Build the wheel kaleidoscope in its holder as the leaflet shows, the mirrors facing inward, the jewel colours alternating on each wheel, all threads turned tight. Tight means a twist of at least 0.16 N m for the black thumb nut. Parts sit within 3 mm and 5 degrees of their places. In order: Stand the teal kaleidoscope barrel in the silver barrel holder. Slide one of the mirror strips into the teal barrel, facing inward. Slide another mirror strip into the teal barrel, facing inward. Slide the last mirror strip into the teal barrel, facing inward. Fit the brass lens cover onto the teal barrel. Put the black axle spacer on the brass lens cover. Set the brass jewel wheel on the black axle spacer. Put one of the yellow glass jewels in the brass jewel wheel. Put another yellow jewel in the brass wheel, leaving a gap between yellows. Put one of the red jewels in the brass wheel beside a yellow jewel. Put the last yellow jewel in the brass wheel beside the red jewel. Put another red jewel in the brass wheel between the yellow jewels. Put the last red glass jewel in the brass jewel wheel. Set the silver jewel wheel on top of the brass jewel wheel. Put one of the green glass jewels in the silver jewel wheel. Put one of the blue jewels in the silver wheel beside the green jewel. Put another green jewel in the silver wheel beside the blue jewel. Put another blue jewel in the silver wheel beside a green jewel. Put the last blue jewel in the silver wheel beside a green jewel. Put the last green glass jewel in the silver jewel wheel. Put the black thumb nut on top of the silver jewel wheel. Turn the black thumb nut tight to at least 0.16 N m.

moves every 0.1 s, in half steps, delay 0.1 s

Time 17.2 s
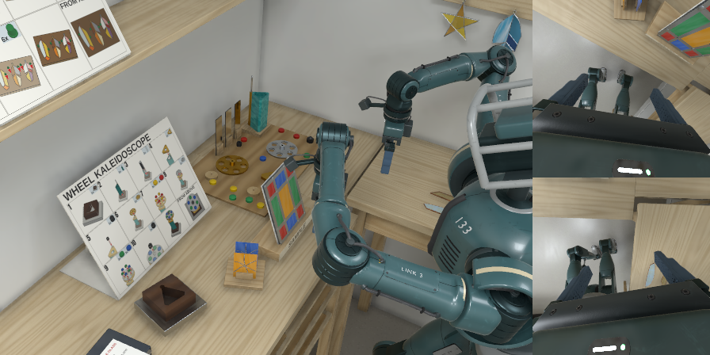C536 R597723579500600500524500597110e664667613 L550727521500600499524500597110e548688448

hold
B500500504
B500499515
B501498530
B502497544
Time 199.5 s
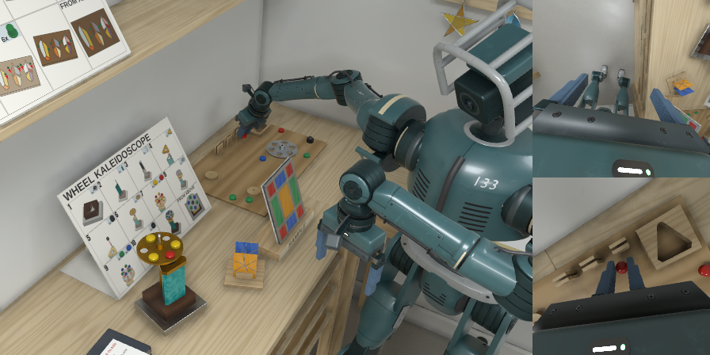C536 R501776683469590530572502569021e574695627 L553704453501600500431501573110e614665412

R472456388498490500500
R471458384498488500500
R471458384500490500500
R471458386500490500500
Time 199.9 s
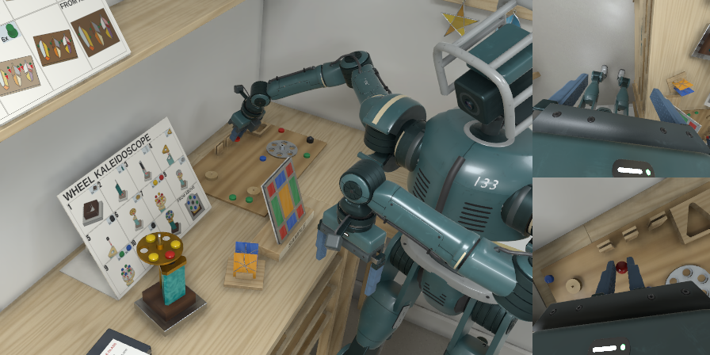C536 R495765660467590528567501574021e578682629 L553704453501600500431501573110e614665412

R469458383498490500500
R471458384498490500500e482490498
R471458384500488500500
R469458385500488500500
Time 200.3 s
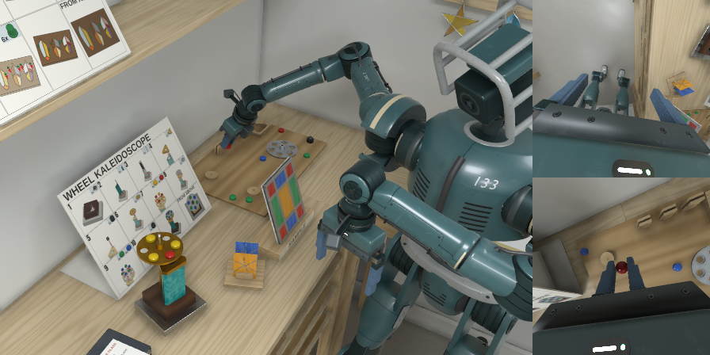C536 R488755634465590526561501579021e576677628 L553704453501600500431501573110e614665412

R471458386500490500500
R471458386500490500500
R471458386500490500500e449510489
R471458386498490500500
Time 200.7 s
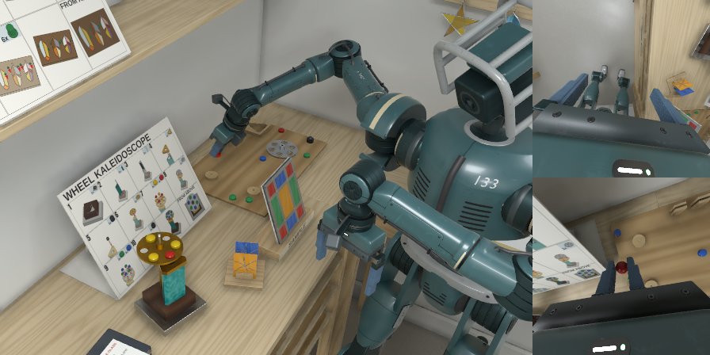C536 R481745609463590523554501584021e567675626 L553704453501600500431501573110e614665412

R469456385498490500500
R471458386500490500500
R471458386500490502500
R471462386500488502500
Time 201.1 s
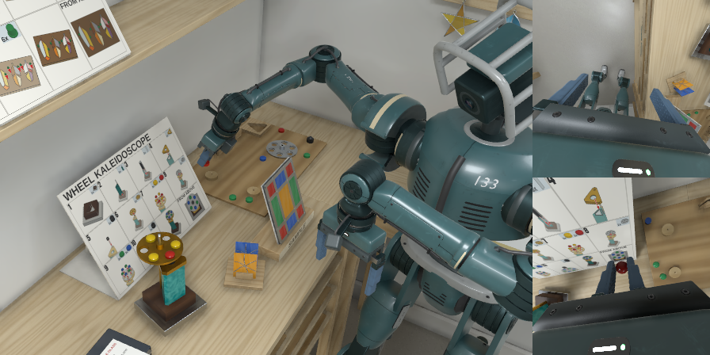C536 R475735584462590520548501588021e551678621 L553704453501600500431501573110e614665412

R470468381500488500500
R468476379500490500500
R468482379500490500500
R470486379500490500500
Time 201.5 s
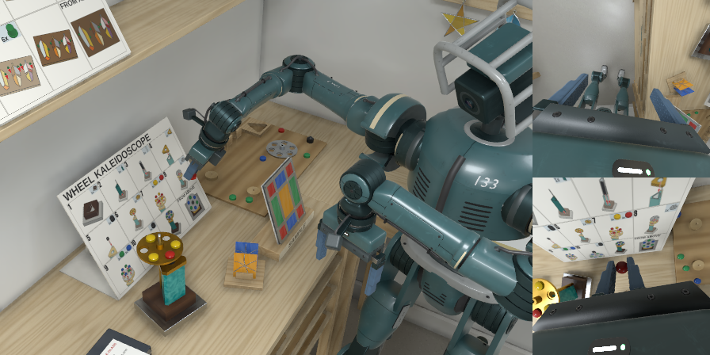C536 R468728558460590517540501592021e533681609 L553704453501600500431501573110e614665412

R470488379500490502500
R470490381500490502500
R472490388500490500500
R477492403500492500500e461500418
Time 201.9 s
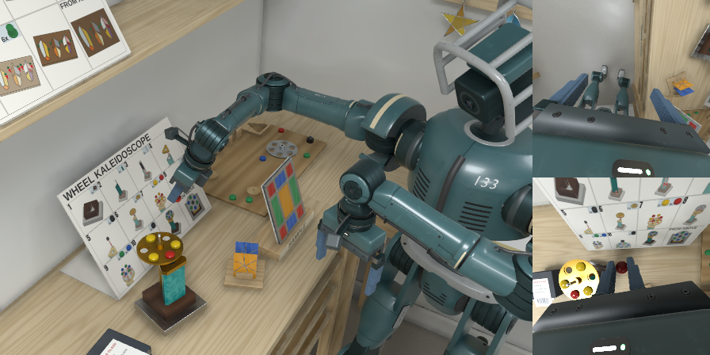C536 R461725531459590514533501594021e517685589 L553704453501600500431501573110e614665412

R482494425500494502500
R489502454500496502500
R495512480
R497512495
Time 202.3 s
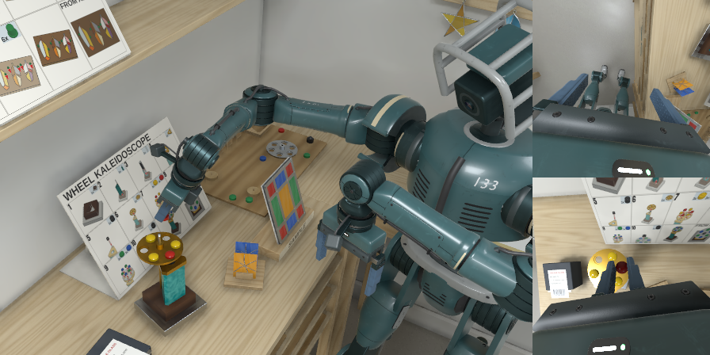C536 R457724514458590512529500596021e511685575 L553704453501600500431500573110e614665412

R500506500498498500500
hold
R500498500500500500500
hold
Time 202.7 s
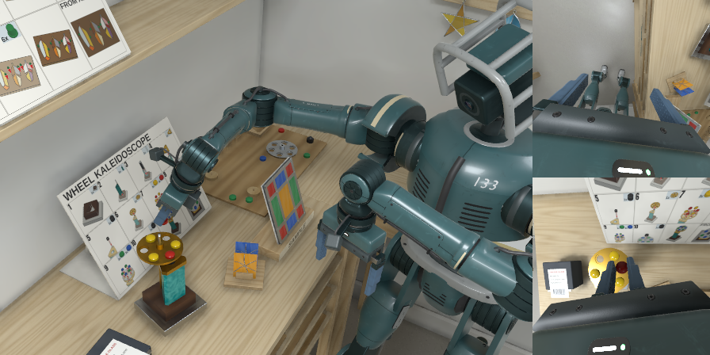C536 R457726514458590511528501596021e511686574 L553704453501600500431500573110e614665412

hold
hold
R502512500
R504524499
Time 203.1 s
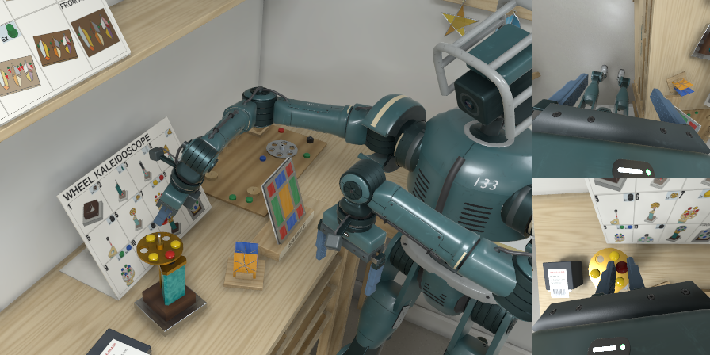C536 R456726514458590512528501596021e510686574 L553704453501600500431500573110e614665412

R504536499
R506540500
R504534499
R504526499
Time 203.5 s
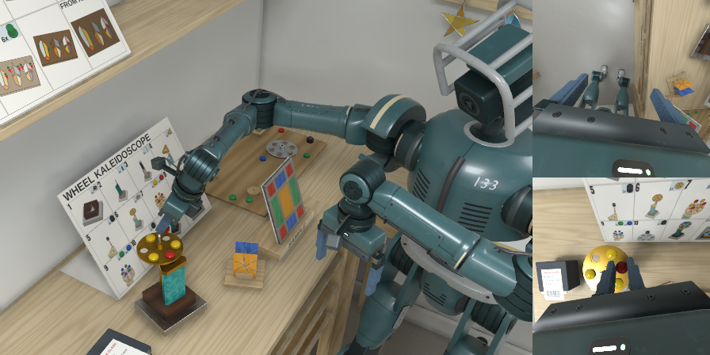C536 R457733513458590512528501596021e511688575 L553704453501600500431500573110e614665412

R502518499
R500514500
hold
hold
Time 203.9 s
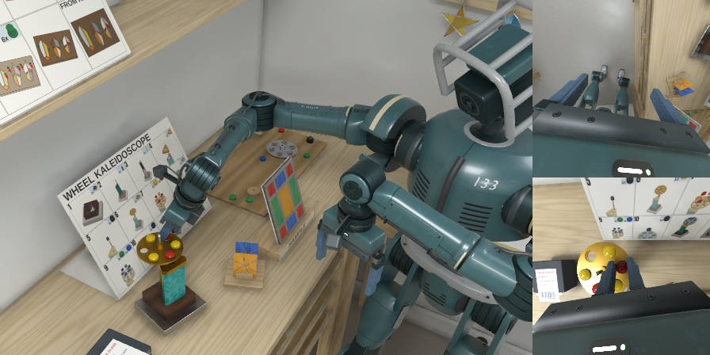C536 R458737513458590512528501596021e511690575 L553704453501600500431500573110e614665412

hold
R500500500500500500510
R500500500500500500505
hold
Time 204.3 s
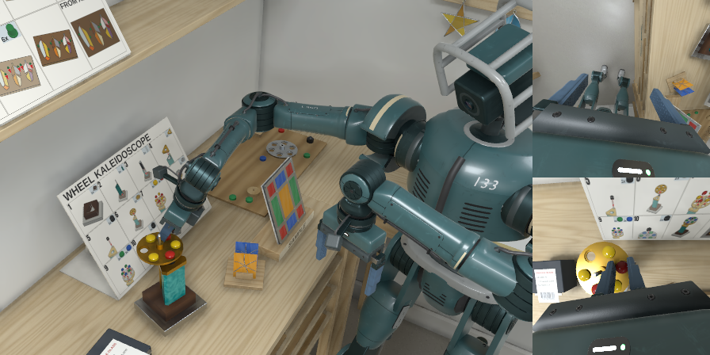C536 R458737513458590512528501596026e511690575 L553704453501600500431500573110e614665412

hold
hold
hold
R500490502500500500507
R500476506
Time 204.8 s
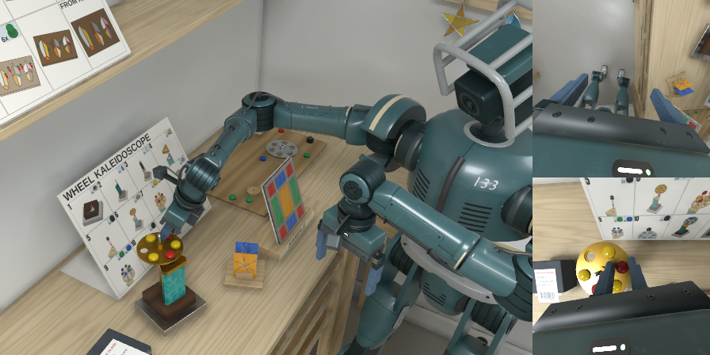C536 R458737513458590512528501596027e511690575 L553704453501600500431500573110e614665412

R500474533500504500500
R502484577500510500500
R502492610500514500500
R502494626500516500500
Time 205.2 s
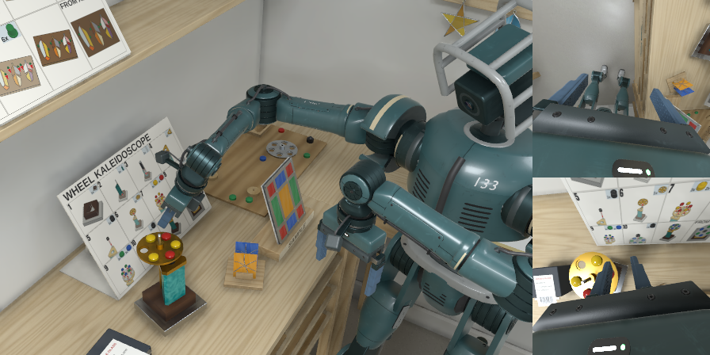C536 R458733525458590514533501594033e513688581 L553704453501600500431500573110e614665412

R501492628500518500500
R502492626500518500500
R503494627500518498500
R503494627500518498500
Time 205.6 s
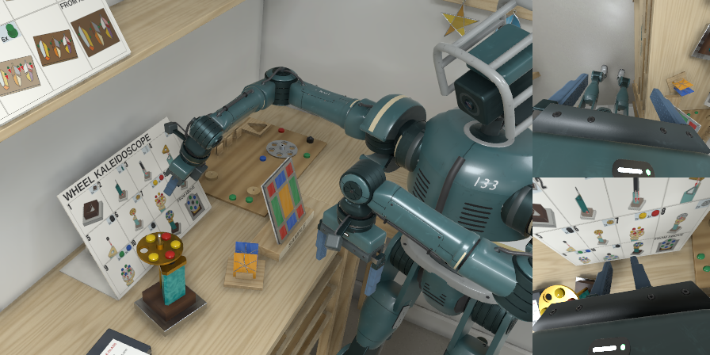C536 R459731553460590519545501589033e524684600 L553704453501600500431500573110e614665412

R503494629500518500500
R507494628500518500500e561488554
R516496626500518500500
R525498624500518500500
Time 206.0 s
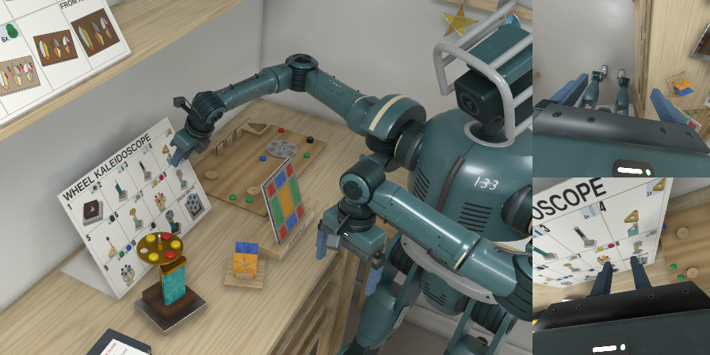C536 R461730581464590523557502582033e537680613 L553704453501600500431500573110e614665412

R533498624502518500500
R540498621500518500500
R546500621500518500500e574494533
R546500621500518500500
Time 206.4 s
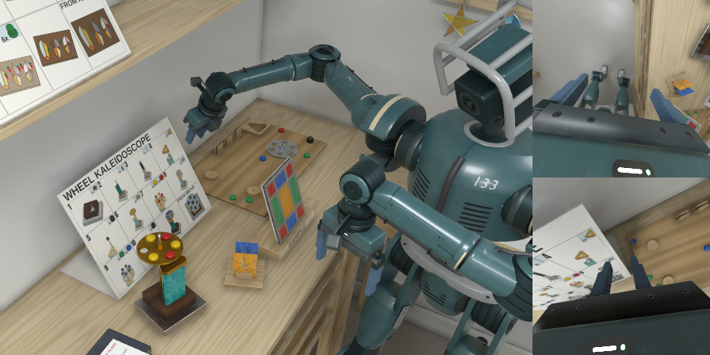C536 R469730608467590528568502573033e553677622 L553704453501600500431500573110e614665412

R545500618500516500500
R547500619502518499500
R549502617500518498500
R552506614500518500500e549506510
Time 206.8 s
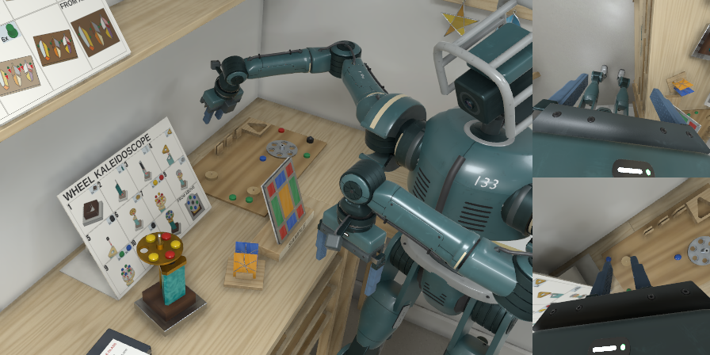C536 R480730634471590532577502564033e567676627 L553704453501600500431500573110e614665412

R559514612500518500500
R567524605500518500500
R572532598502518500500
R576538591502518500500
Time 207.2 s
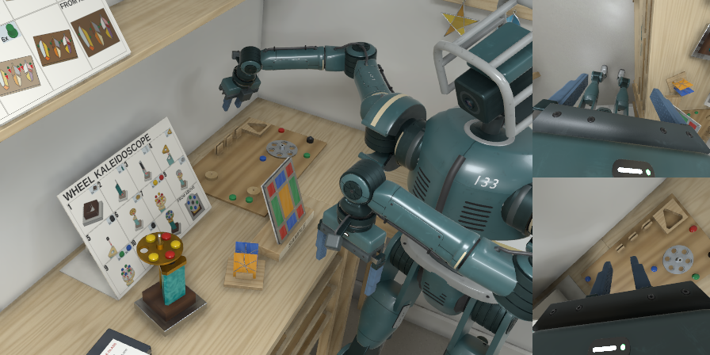C536 R494735658476590535585502552033e578677628 L553704453501600500431500573110e614665412

R579542590500518500500e545520501
R581544590500518500500e541526500
R579544588500516500500e533528500
R579544588500516500500
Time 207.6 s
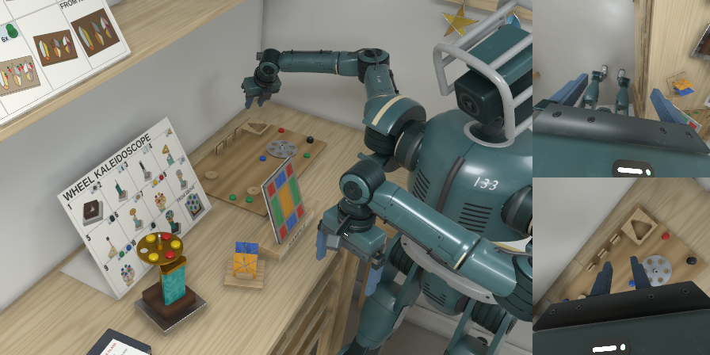C536 R511745678481590538591502540033e588681629 L553704453501600500431500573110e614665412

R578542585500518500500
R574540582500518498500
R565540572500516498500
R548542555502512500500
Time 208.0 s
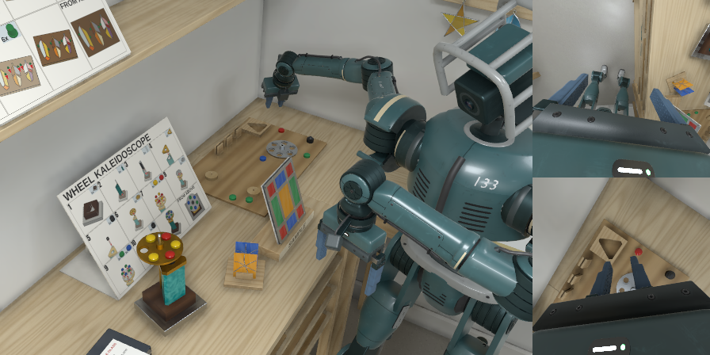C536 R528755696487591540596502528033e592687628 L553704453501600500431500573110e614665412

R532546537502508500500
R519552521
R510556511
R503558505
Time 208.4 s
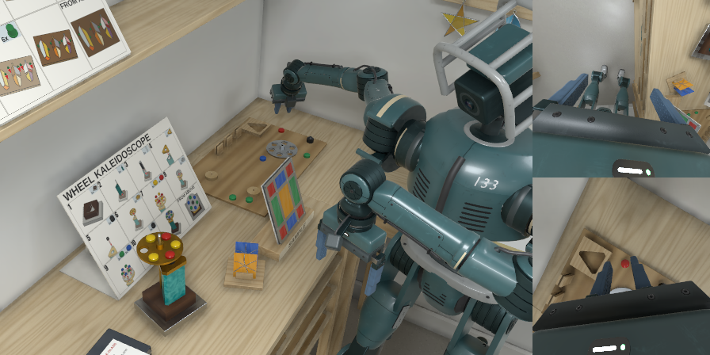C536 R535766703488590541597502524033e590694628 L553704453501600500431500573110e614665412

R500550502
R500536500
R500520500
hold
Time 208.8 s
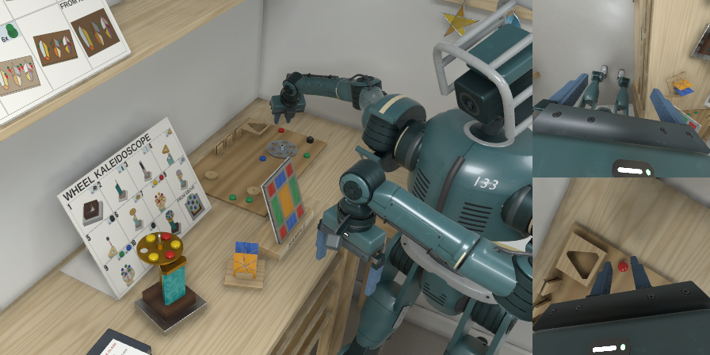C536 R535776704489590541597502524033e587701627 L553704453501600500431500573110e614665412

hold
hold
R500500500
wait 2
R500514498
R500526498
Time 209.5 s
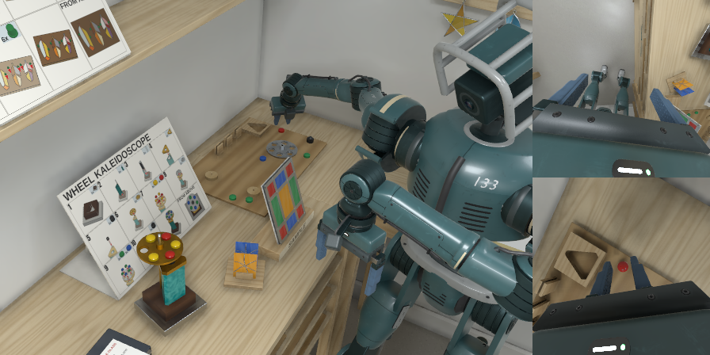C536 R535776704489590541597501524033e586701627 L553704453501600500431500573110e614665412

R500526500
R498522500
R500516500
hold
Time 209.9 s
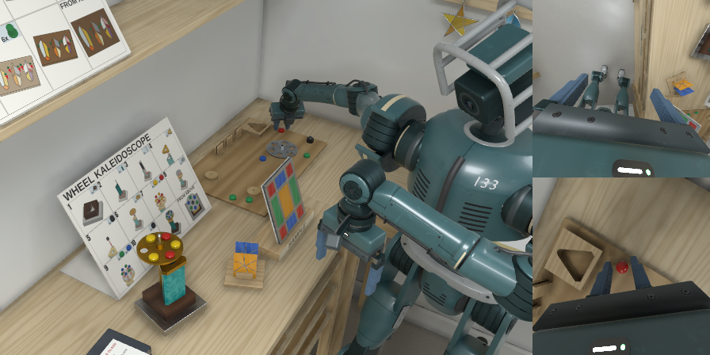C536 R535782703489590541597501524033e584705626 L553704453501600500431500573110e614665412

R500502500
R500502500500500500484
hold
R500500500
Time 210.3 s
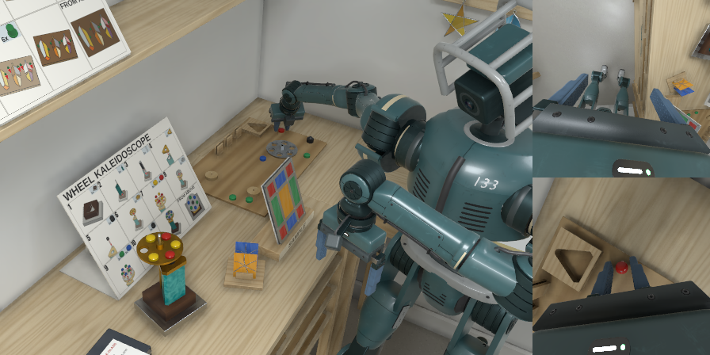C536 R535783703489590541597501524026e584706626 L553704453501600500431500573110e614665412

hold
hold
R500500500500500500494
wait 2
R500482500
R497464495
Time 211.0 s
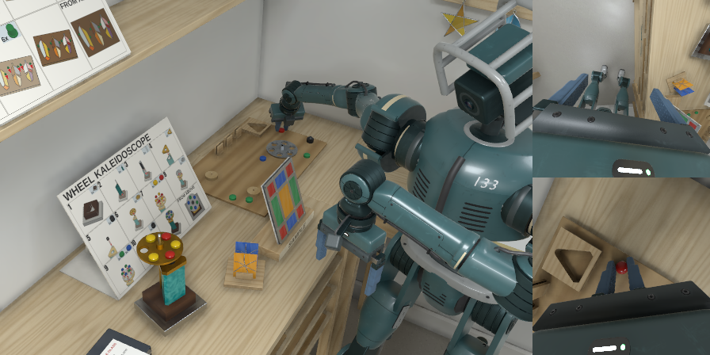C536 R535782703489590541597501524021e584706626 L553704453501600500431501573110e614665412

R481456468498492500500
R458454436500484500500
R443456414500480500500e531454508
R433462403500476500500e510434509
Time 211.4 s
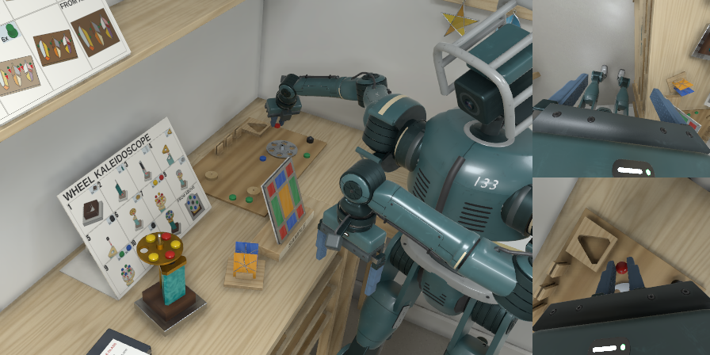C536 R529772694485590541595501531021e590699627 L553704453501600500431501573110e614665412

R433468399498474500500e487418509
R432470394498474500500
R432468394498474500500
R433466397498476500500
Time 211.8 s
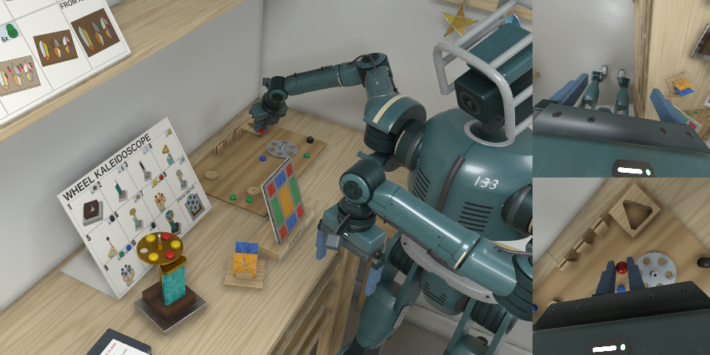C536 R514764672478590537587501549020e590684629 L553704453501600500431501573110e614665412

R433466399498476500500
R433464399500474502500
R435464395500474502500
R440466394500476500500e461496499
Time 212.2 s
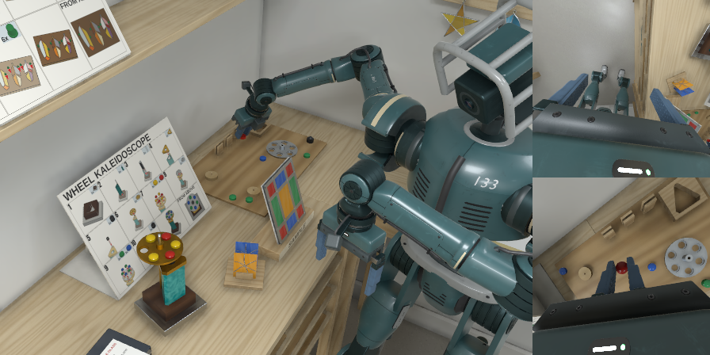C536 R499756650471590532576502564020e584679629 L553704453501600500431501573110e614665412

R442466393500476500500
R447466392500474500500
R449466388500474500500
R450464387498476500500e449500491
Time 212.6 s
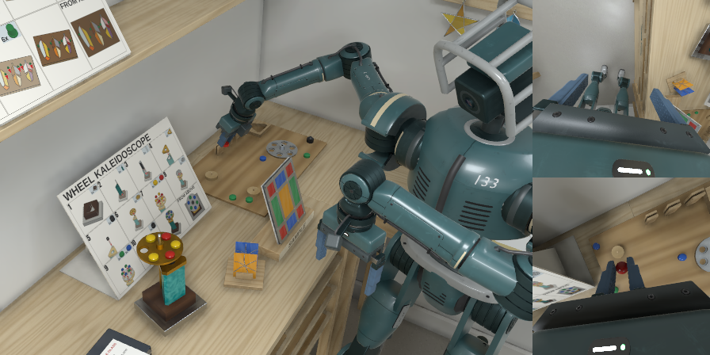C536 R486748626466590526563501578020e576677628 L553704453501600500431501573110e614664412

R452464387498476500500e441508487
R453466389500474500500e440508485
R451464389500474502500e431508479
R450466387500476500500e430510476
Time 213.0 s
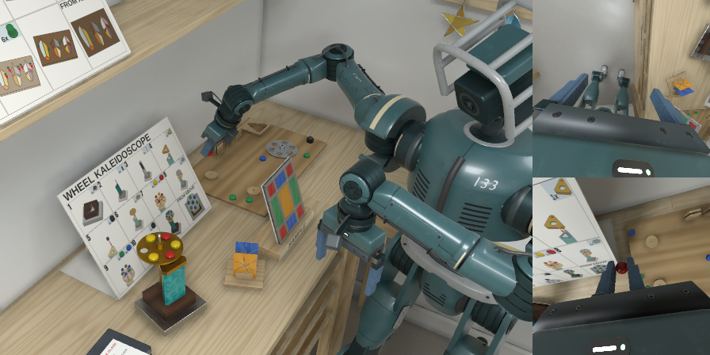C536 R475740601461590519546501589020e563678626 L553704453501600500431501573110e614665412

R452466387500476500500
R454468386500474500500
R459474385500474500500
R462478381500476502500
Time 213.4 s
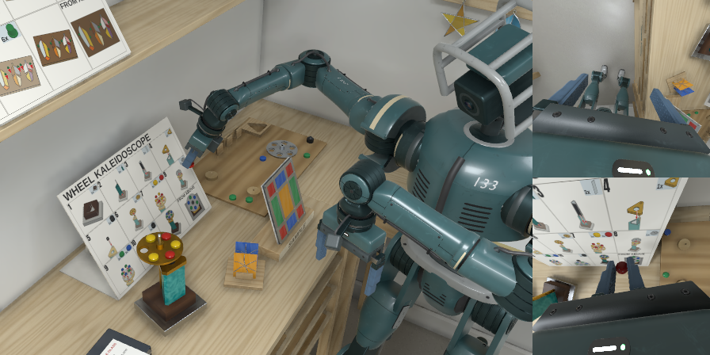C536 R464732576459590511529501596020e546680619 L553704453501600500431501573110e614665412

R465482378500476502500
R468486379500474500500
R471488377500474500500
R473488378500476502500
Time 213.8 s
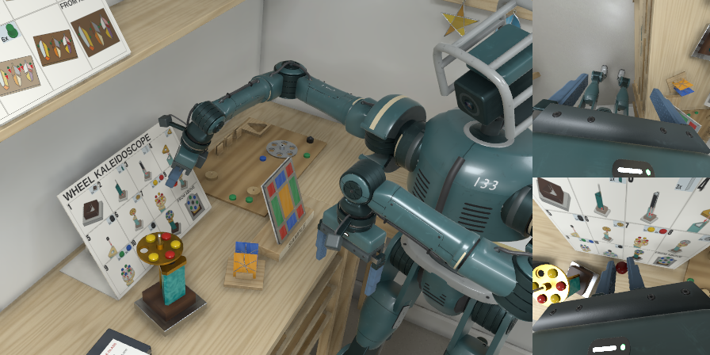C536 R457728549457590503509501600020e530683606 L553704453501600500431501573110e614665412

R473488376498476501500e439508421
R471488377500474500500e445502414
R472490382500476500500e452498412
R475490387500478502500
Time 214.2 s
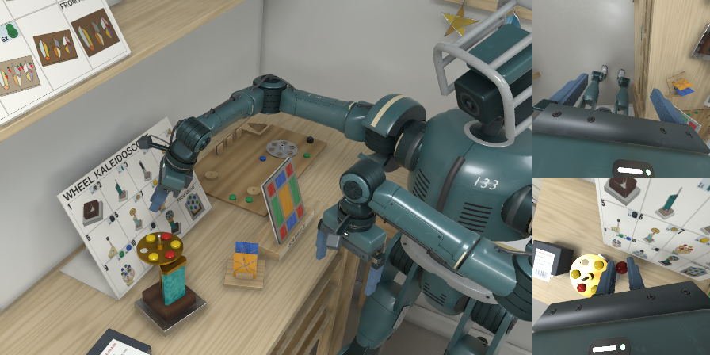C536 R450726522457590495491501600020e516685588 L553704453501600500431501573110e614665412

R479492402500480502500
R483494426500484500500
R488504456498490500500
R495512480
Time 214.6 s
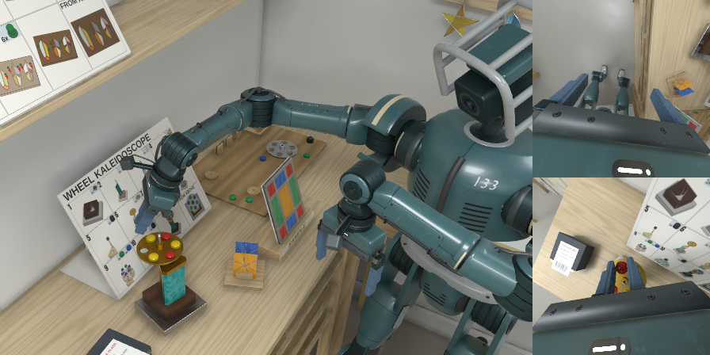C536 R446724502458590489477501597020e509685571 L553704453501600500431501573110e614665412

R500510494500498502500
hold
hold
hold
hold
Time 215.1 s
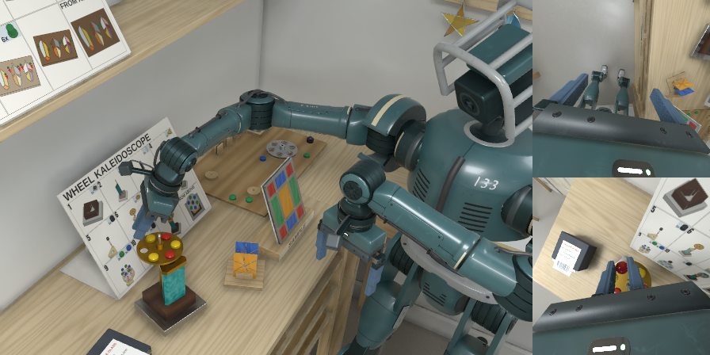C536 R445726501458590488476501597020e509685569 L553704453501600500431500573110e614665412

R501510502
R503524503
R505536503500502500500
R508540502
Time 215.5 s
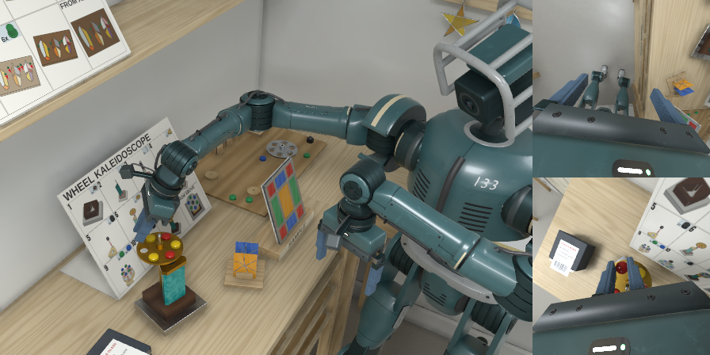C536 R446729501457590488476501597020e509686570 L553704453501600500431500573110e614665412

R506534501
R503526503
R501518502
R502514500
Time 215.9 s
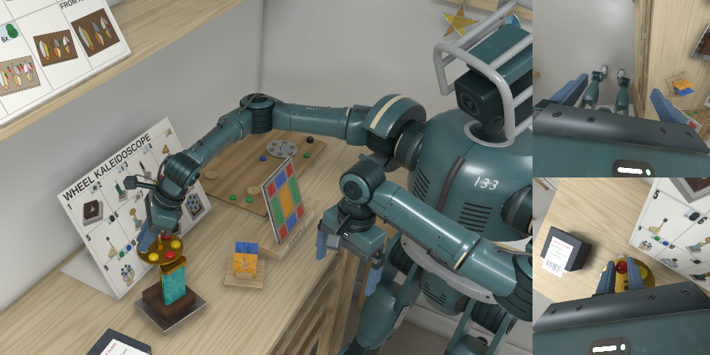C536 R447736502457590489477501597020e510689571 L553704453501600500431500573110e614665412

hold
R500502500
hold
hold
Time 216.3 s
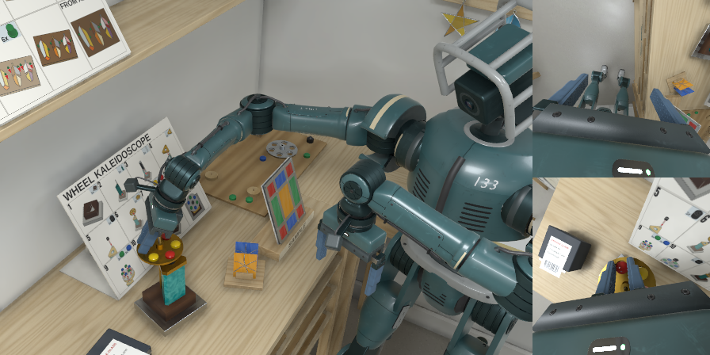C536 R447737502457590489477501597020e510689571 L553704453501600500431500573110e614665412

R500496500
R500494500
R499494498
hold
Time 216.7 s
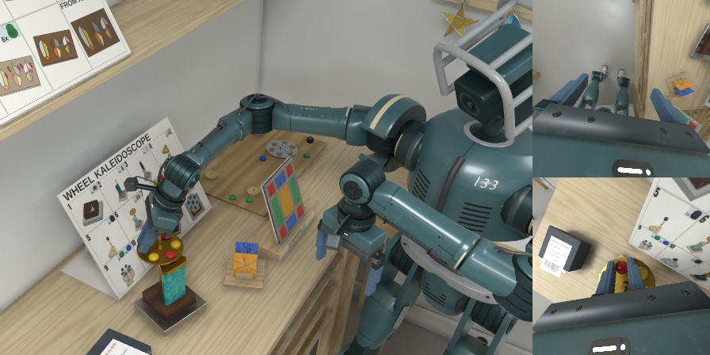C536 R447737502458590489477501597020e510689571 L553704453501600500431500573110e614665412

R500502498
R500506500
R500506500
hold
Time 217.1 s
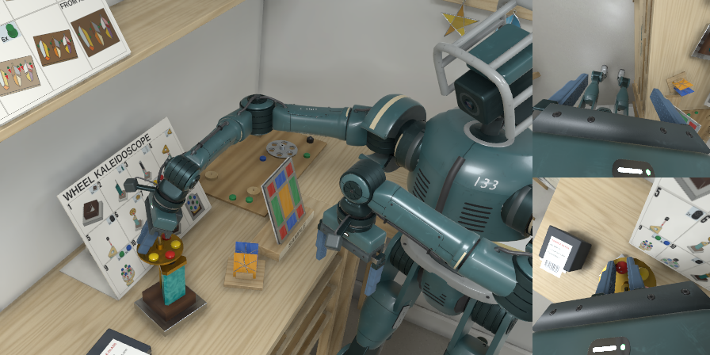C536 R447737502457590489477501597020e510689571 L553704453501600500431500573110e614665412

hold
R500500500500500500510
R500500500500500500505
hold
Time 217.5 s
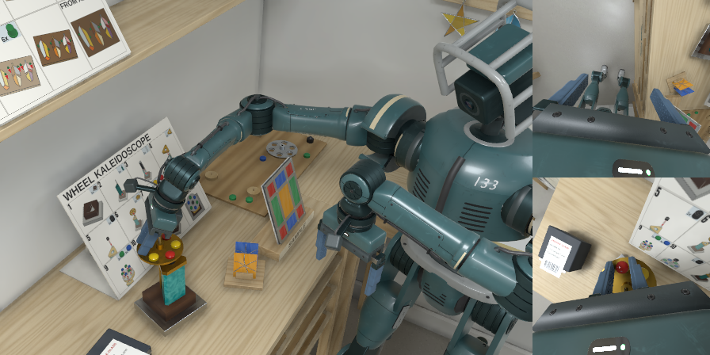C536 R447737502457590489477501597030e510689571 L553704453501600500431500573110e614665412

hold
R500496500
R500484500
R503466503500500500508
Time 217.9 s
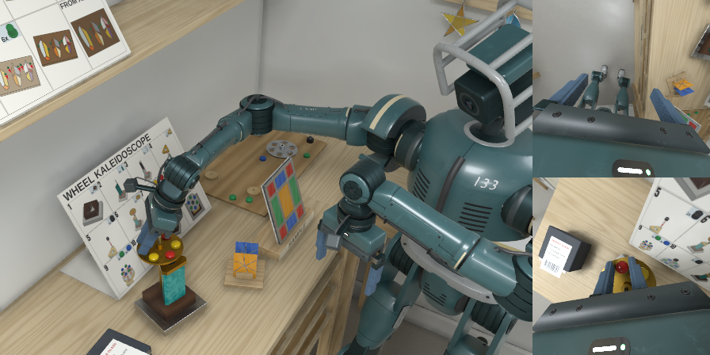C536 R447737502457590489477501597025e510689571 L553704453501600500431501573110e614665412

R511442521500500498500
R522430545
R537452575501502494500
R547484600502502490500
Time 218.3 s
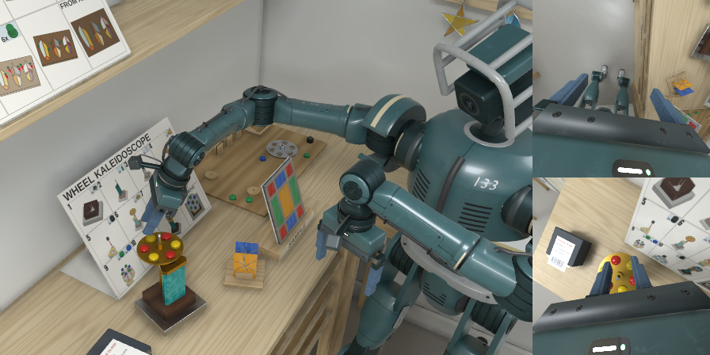C536 R451724508458590489477501597033e511686575 L553704453501600500431500573110e614665412

R553500610502502490500
R555504611502502490500
R555506611502502490500
R555510611502502490500
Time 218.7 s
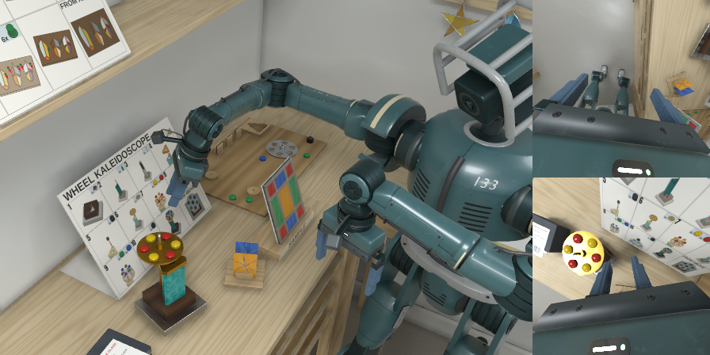C536 R462724532464593491479501598033e521684596 L553704453501600500431500573110e614665412

R555514611502502490500
R555516611502502490500e583492572
R555518611502502492500e587500565
R555518609502502492500
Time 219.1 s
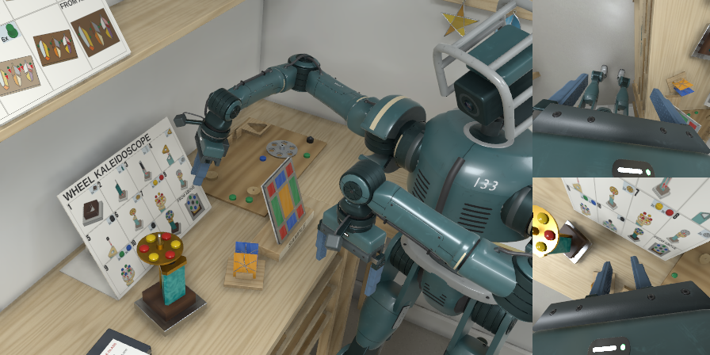C536 R475727556470595493480501598033e538681613 L553704453501600500431500573110e614665412

R555520609502502490500
R555524609502502490500
R554526606502504490500e589494530
R553528608502504490500e587500524
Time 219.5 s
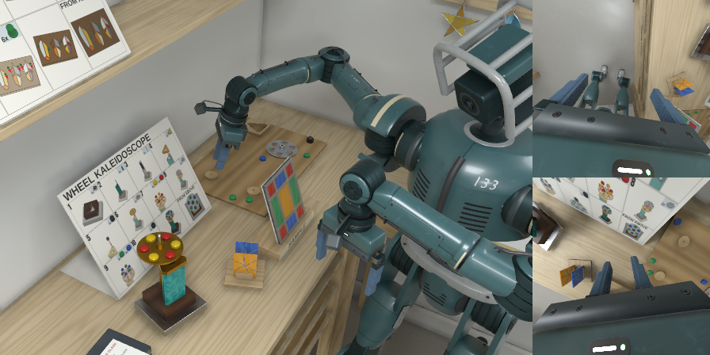C536 R487732580476597494482501598033e559679624 L553704453501600500431500573110e614665412

R551530608502502492500e581502516
R552532606502502492500e578498511
R551534603502502492500e566502506
R552538606502502492500
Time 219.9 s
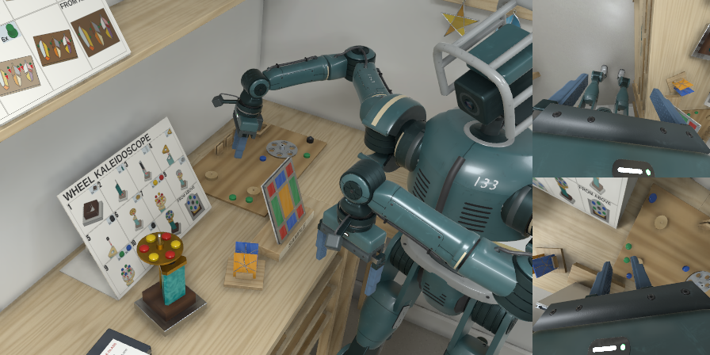C536 R499739603481598495484502599033e578679628 L553704453501600500431500573110e614665412

R552540604502502492500
R552540604502502490500e544508499
R551542603502502490500
R551544601502502492500
